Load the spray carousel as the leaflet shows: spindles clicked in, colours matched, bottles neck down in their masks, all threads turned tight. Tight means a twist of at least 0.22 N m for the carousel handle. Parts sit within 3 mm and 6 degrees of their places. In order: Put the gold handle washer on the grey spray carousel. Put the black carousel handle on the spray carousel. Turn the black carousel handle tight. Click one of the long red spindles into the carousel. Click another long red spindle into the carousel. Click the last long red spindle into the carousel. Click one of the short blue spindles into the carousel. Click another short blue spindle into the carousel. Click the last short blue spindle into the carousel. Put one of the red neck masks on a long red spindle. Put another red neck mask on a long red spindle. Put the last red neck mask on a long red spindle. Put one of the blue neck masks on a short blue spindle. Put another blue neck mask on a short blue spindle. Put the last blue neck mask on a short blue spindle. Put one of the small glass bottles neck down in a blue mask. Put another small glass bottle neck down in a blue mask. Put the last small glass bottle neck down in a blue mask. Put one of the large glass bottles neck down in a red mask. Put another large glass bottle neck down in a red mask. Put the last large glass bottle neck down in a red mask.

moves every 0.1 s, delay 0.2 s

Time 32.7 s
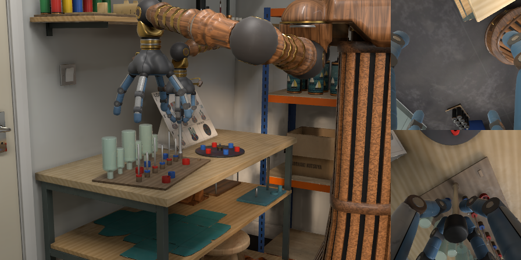C510 R482587796500600500488500401025t500477679i520500679m500523680r477500679e562497861 L467554627500600500527500596195t500610679i610500679m500390679r390500679e533502548

Rt500505500i495500500m500494500r506500500
Rt500505500i495500500m500494500r505500500
Rt500505500i495500500m500494499r506500499
Rt500501500i500500499m500494499r501500499
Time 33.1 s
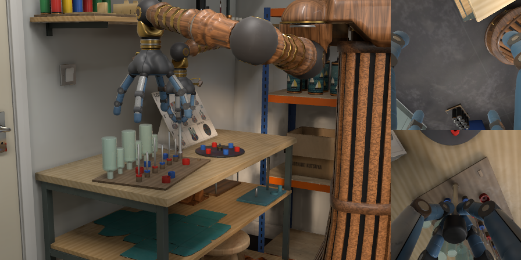C510 R482587796500600500488500401012t500484679i514500680m500516680r483500680e562497861 L467554627500600500527500596195t500610679i610500679m500390679r390500679e533502548

Rt500504497i493500496m500494496r507500496
Rt500509494i485500491m500486491r515500491
Rt500514491i478500487m500480487r522500487
Rt500514492i478500487r522500487
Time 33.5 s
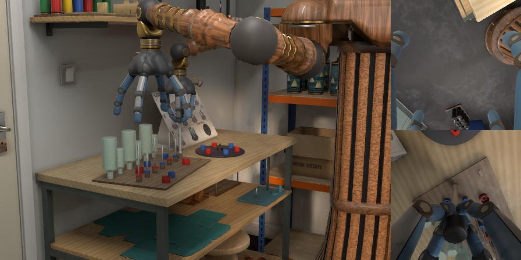C510 R482587796500600500488500401009t500485679i513500679m500514679r484500679e562497861 L467554627500600500527500596195t500610679i610500679m500390679r390500679e533502548

Ri479500487m500480488
hold
hold
R501495501
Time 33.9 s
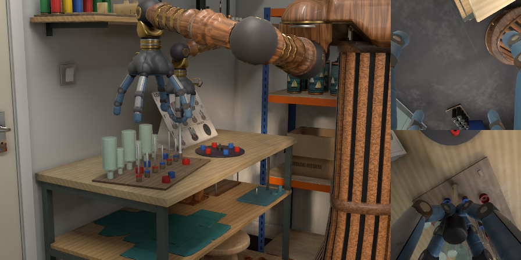C510 R482587796500600500488500401008t500486678i512500679m500513679r485500679e562497861 L467554627500600500527500596195t500610679i610500679m500390679r390500679e533502548

R502490501
R503485501500499500500
R504481503500497500500
R507479506500494501500
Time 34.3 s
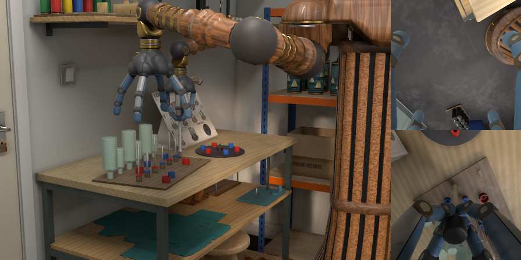C510 R482583796500600500488500401008t500486678i512500679m500513679r485500679e563495861 L467554627500600500527500596195t500610679i610500679m500390679r390500679e533502548

R511480509500491500500e512490504
R516483512500487500500e515491505
R519487516500484500500e521494508
R522490519500483500500
